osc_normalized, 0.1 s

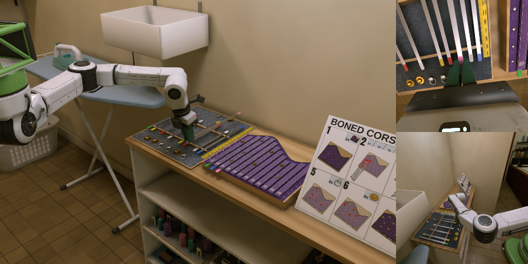R 826 -293 68, 22 -9 -97, -38 -92 0, 10. Base. Camera -269 -798 752, 81 34 -48, 38 -93 -3

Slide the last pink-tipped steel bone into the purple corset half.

[-0.124, -0.025, 0.000, 0.000, 0.000, 0.000, 1.00, 0.000, 0.000, 0.000]
